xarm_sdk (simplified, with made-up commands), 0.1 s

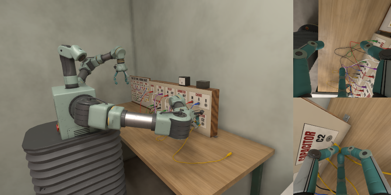R 664 -229 900, 64 0 -77, -77 0 -64, 7, tips 0 -18 147, 8 1 142, -8 1 142. L 445 342 1150, 5 4 -100, 74 67 7, 94, tips 0 55 146, 48 -28 147, -48 -27 147. Base. Camera -68 -887 1330, 49 84 -24, 85 -52 -6
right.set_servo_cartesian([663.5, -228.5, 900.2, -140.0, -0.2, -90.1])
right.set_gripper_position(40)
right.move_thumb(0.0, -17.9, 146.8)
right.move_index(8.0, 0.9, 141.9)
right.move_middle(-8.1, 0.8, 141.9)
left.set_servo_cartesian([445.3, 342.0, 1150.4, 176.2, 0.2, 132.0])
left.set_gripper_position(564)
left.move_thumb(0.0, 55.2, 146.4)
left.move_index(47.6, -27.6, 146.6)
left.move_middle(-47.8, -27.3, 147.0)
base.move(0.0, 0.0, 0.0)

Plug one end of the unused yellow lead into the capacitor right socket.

right.set_servo_cartesian([664.5, -228.7, 900.0, -139.9, -0.2, -90.1])
right.set_gripper_position(0)
right.move_thumb(0.0, -17.6, 146.6)
right.move_index(-2.0, 0.1, 136.7)
right.move_middle(1.9, 0.0, 136.7)
left.set_servo_cartesian([445.4, 342.1, 1150.3, 176.2, 0.2, 132.0])
left.set_gripper_position(565)
left.move_thumb(0.0, 54.5, 146.3)
left.move_index(47.8, -27.3, 146.5)
left.move_middle(-48.1, -27.4, 147.0)
